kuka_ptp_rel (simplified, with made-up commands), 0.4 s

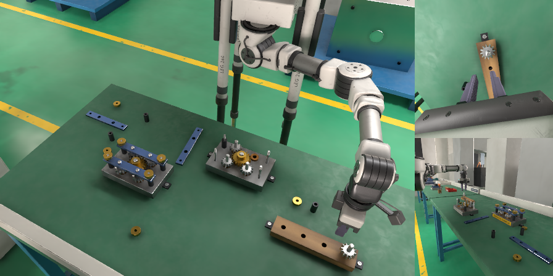R joints -66 99 89 65 82 95 99, 773 351 115, 0 -1 -100, 99 -14 0, 28. Torso joints 625. Base. Camera 1276 162 887, -65 -22 -73, -31 95 -1

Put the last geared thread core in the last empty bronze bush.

PTP_REL {A1 5.56, A2 -1.44, A3 1.41, A4 -12.89, A5 1.42, A6 -0.42, A7 8.34}
